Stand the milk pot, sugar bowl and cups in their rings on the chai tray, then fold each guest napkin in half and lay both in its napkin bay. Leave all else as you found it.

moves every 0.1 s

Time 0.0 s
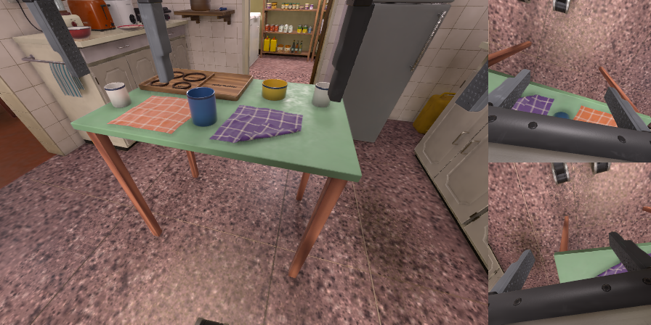C542 R537520294500600500402500517110e595478252 L461520312500600500401500517110e402483275

hold
R500498500 L500498500
R500493500e500493500 L500493500e500493500
R500486500e500485500 L500486500e500485500
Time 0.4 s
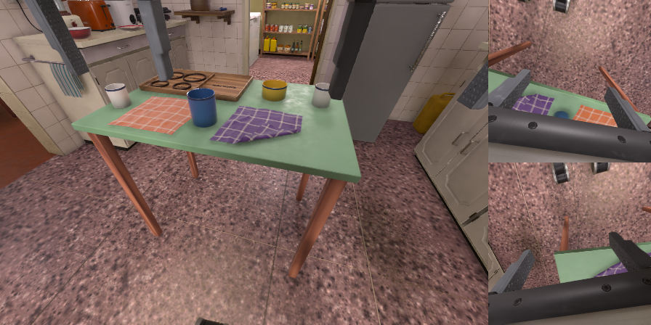C542 R537520294500600500402500517110e595479252 L461520312500600500401500517110e402484275

R500479500e500480500 L500479500e500480500
R500475500e499479500 L500475500e501478500
R500475500e499478500 L500475500e501478500
R500478500e500479500 L500478500e500479500
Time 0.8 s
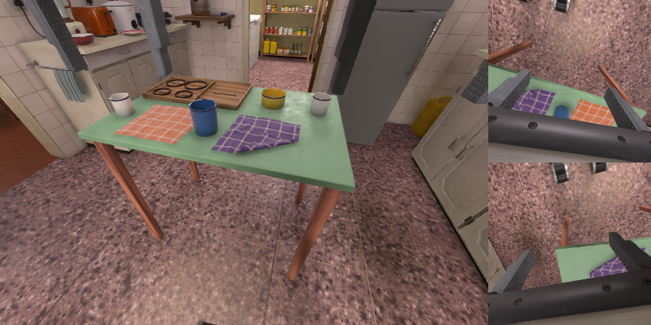C542 R537519294500600500402500517110e595479252 L461518312500600500401500517110e402484275

R500480500e500480500 L500481500e500480500
R500481500e500480500 L500481500e500480500
R500481500e500480500 L500480500e500480500
R500480500e500480500 L500479500e500480500
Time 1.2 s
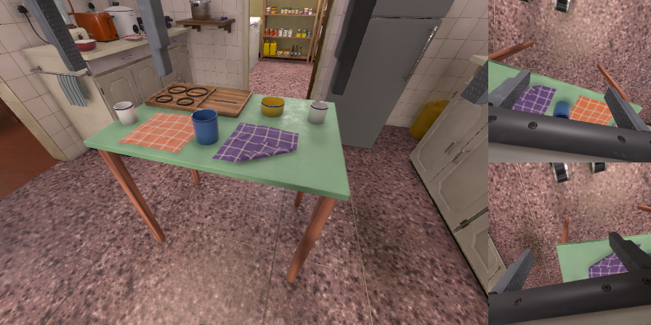C542 R537519294500600500402500517110e595479252 L461518312500600500401500517110e402483275

R500480500e500480500 L500480500e500480500
R500481500e500480500 L500481500e500480500
R500481500e500480500 L500482500e500480500
R500483500e501481500 L500483500e499481500
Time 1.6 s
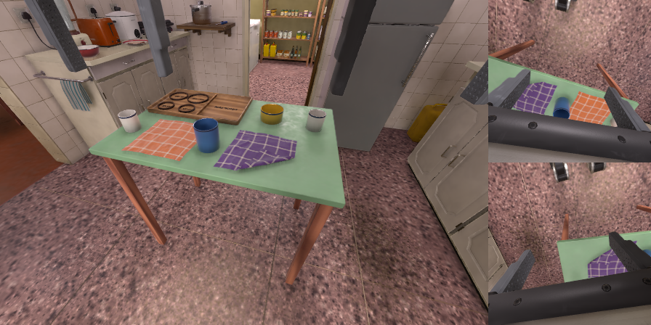C542 R537519294500600500401500517110e595479252 L461519312500600500401500517110e402483275

R500487500e502483501 L500487500e498483501
Re501490501
hold
hold
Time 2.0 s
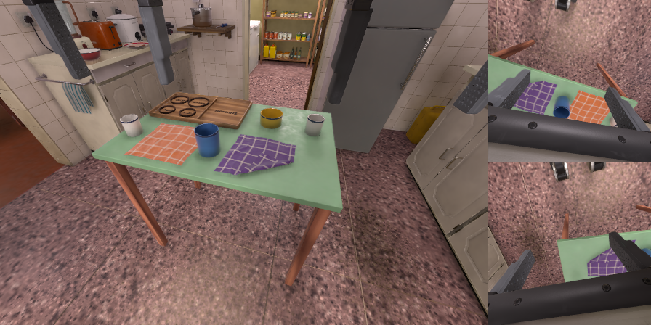C542 R537521294500600500402500517110e596479252 L461521312500600500401500517110e401483275

hold
hold
hold
B500500507
B500500520
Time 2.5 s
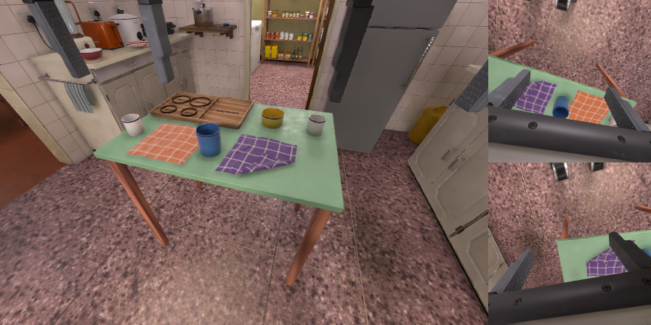C542 R537521294500600500401500517110e596479252 L461520312500600500401500517110e402483276

B500500535
B500500549
R499500500 L499500500 B500500560
B500500567
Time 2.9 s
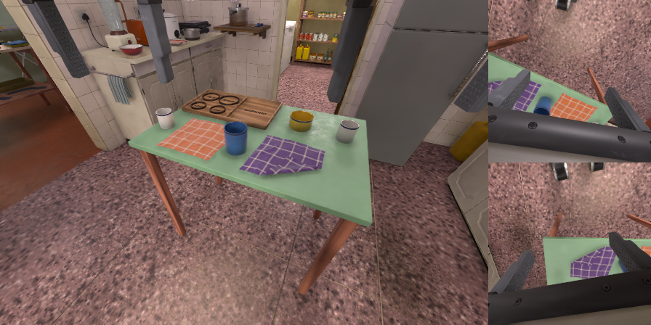C542 R537521294500600500402500517110e596478250 L461520312500600500401500517110e403483278

L499500499 B500500570
B500500571
B500500568
B500500562
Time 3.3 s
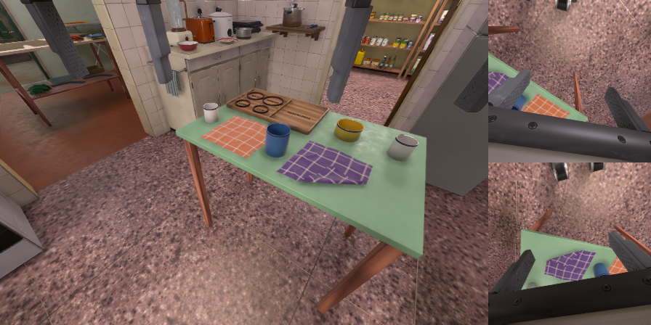C542 R537521294500600500402500517110e596478250 L461521312500600500401500517110e403483278

B500500552
B500500539
B500500525
L501499501 B501500511
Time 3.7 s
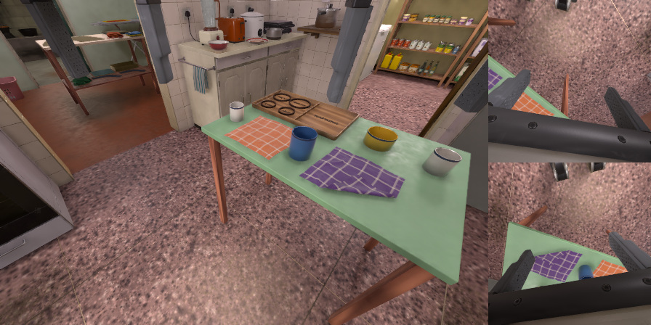C542 R537521294500600500402500517110e596478252 L461520312500600500401500517110e401483276

R501500500 B506500506
B517500511
L501501501 B529501521
B540501529
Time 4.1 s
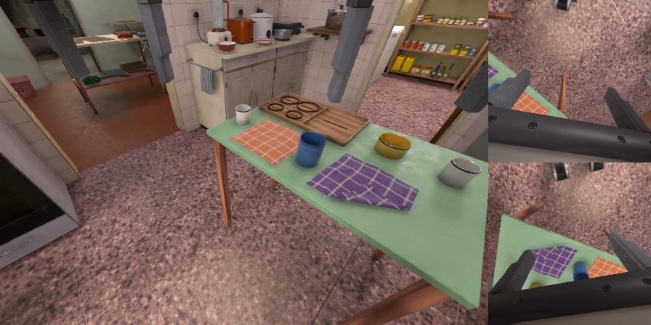C542 R537521294500600500401500517110e595479249 L461520312500600500401500517110e402483275

L499501502 B550501536
R500500501 B557502541
B562503545
B564503547
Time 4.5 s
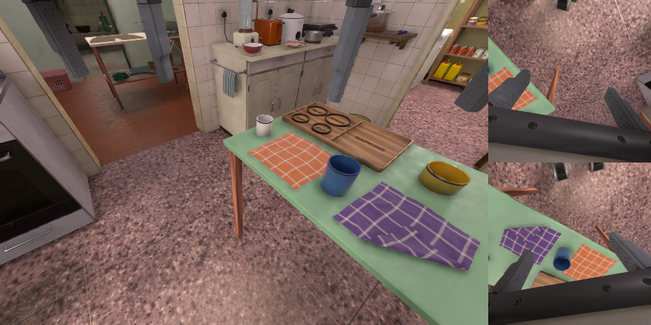C542 R537521294500600500402500517110e595479247 L461520312500600500401500517110e402483274

B563503547
B561503545
B556502542
B549501536
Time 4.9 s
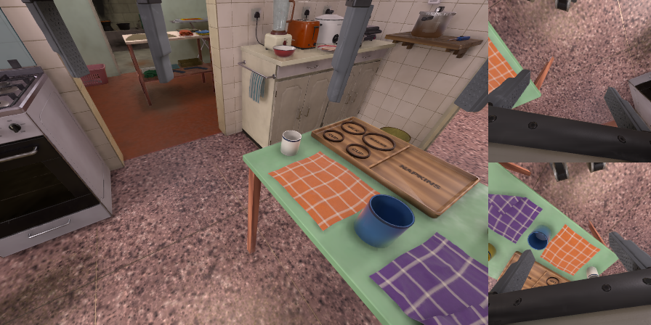C542 R537521294500600500402500517110e595478248 L461521312500600500401500517110e402483274

B540501530
B530501522
B518501514
R500499498 B507500504
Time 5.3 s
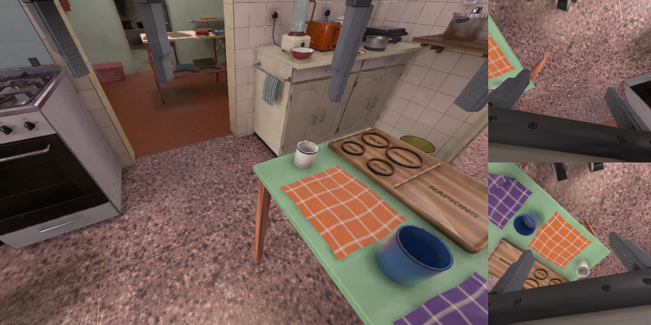C542 R537521294500600500402500517110e595478252 L461521312500600500401500517110e401483275

L501499498 B502500494
B503500484
B507500475
B511499466
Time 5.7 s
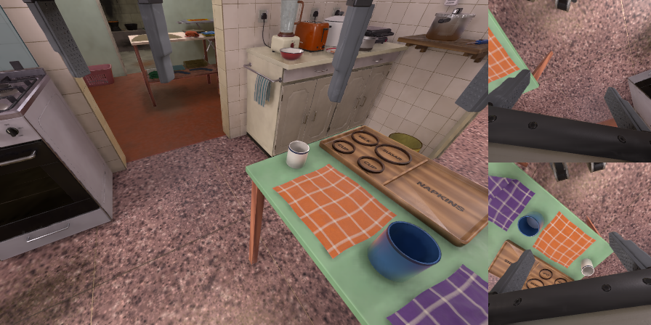C542 R537520293500600500402500517110e595479253 L461520312500600500401500517110e401483274

B514499456
R502500500 L501500500 B517499448
B519499441
L501500501 B520499435
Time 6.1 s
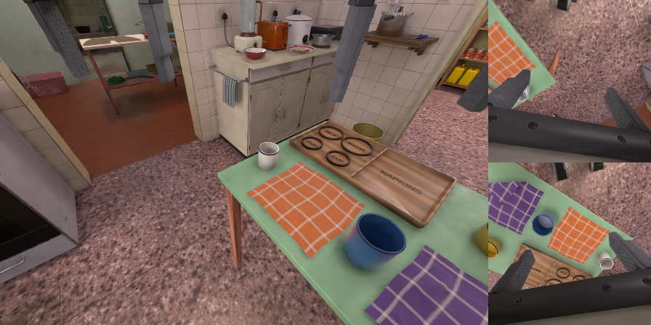C542 R538520293500600500402500517110e595479254 L461520312500600500401500517110e400483272

B521499429
B523499425
B524498422
B524498420
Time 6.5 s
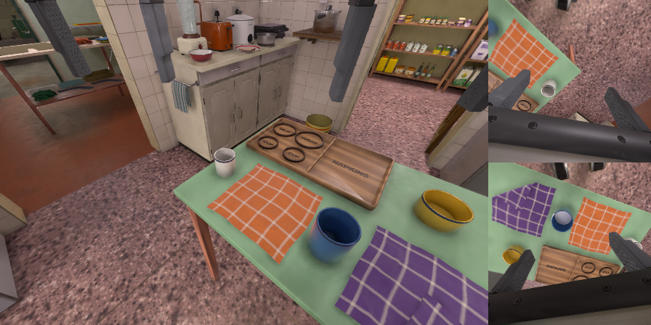C542 R538520293500600500402500517110e595479254 L461520312500600500401500517110e400483271

B524498420
R500500499 B523498421
B523498423
B522499427
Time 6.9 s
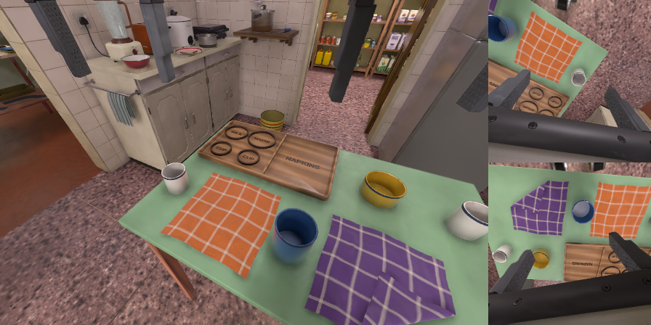C542 R538521293500600500402500517110e595479254 L461520312500600500401500517110e400483272

B521499432
B519499438
B517499445
B514499452
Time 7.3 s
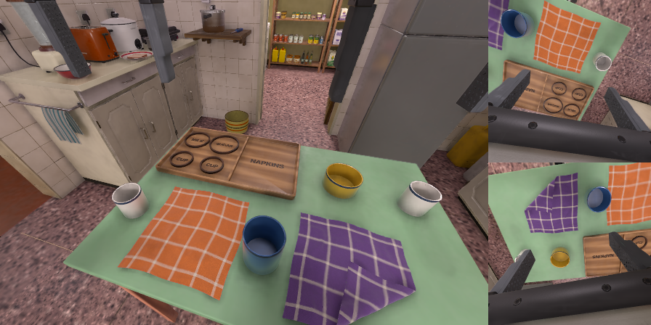C542 R538521293500600500402500517110e595479253 L461520312500600500401500517110e401483273

B511499461
L499500499 B509500470
R499500500 B506500480
B503500490
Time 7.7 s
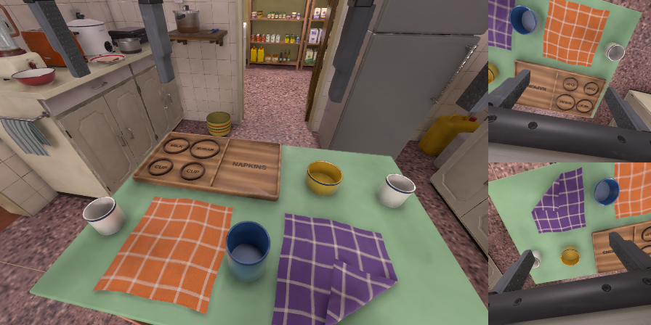C542 R538521293500600500401500517110e595479252 L461520312500600500401500517110e401483275

hold
hold
hold
L500500500
hold
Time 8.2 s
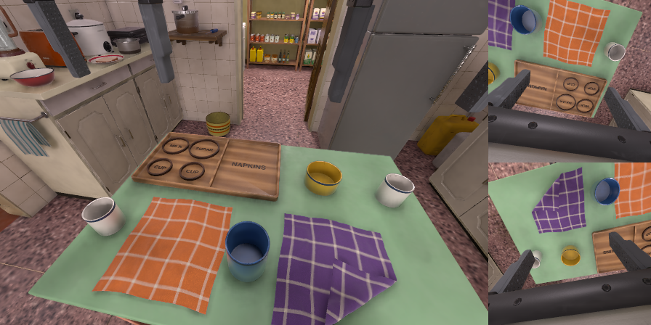C542 R538521294500600500402500517110e596479252 L461520312500600500401500517110e402483276

hold
R509507499500501500500 L510507504502502499500
R519515497 L522515509503504498500
R529523496500502500500 L534522513505505498500
